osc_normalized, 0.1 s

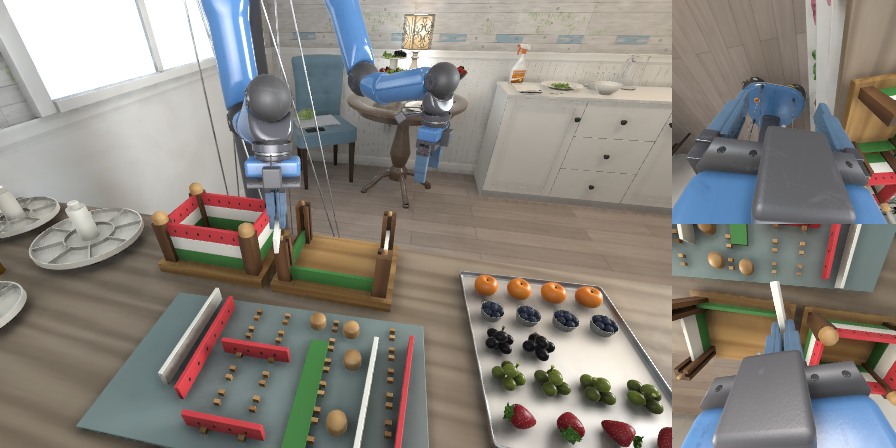R 384 -438 186, 10 -18 -98, -79 -62 3, 7. L 532 -14 164, 0 0 -100, 0 -100 0, 94. Base. Camera 768 -806 539, -46 68 -57, 83 55 -1

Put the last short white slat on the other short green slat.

[-0.033, 0.076, 0.000, -0.004, -0.017, -0.114, 1.00, 0.000, 0.000, 0.000, 0.000, 0.000, 0.000, -1.00, 0.000, 0.000, 0.000]
